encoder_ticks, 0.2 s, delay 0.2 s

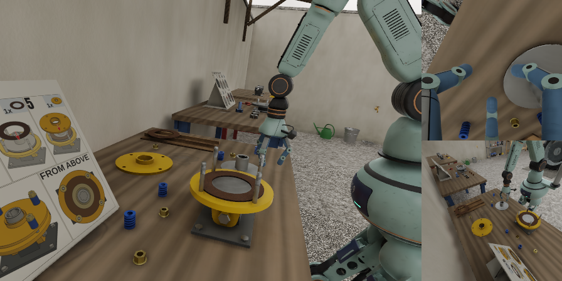R joints 6 24 129 3 20 -16, 349 -37 860, -1 0 -100, 99 14 -1, 62, tips 0 -39 147, 34 20 147, -33 20 146. Torso joints 279. Base. Camera 379 809 1145, 20 -94 -28, -97 -24 11
2113,2316,3521,2079,2272,1865,62,0,-39,147,34,20,147,-33,20,146,279,0,0,2048

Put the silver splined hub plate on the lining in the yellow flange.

2099,2268,3512,2066,2300,1874,63,0,-39,147,33,20,146,-34,20,147,279,0,0,2048
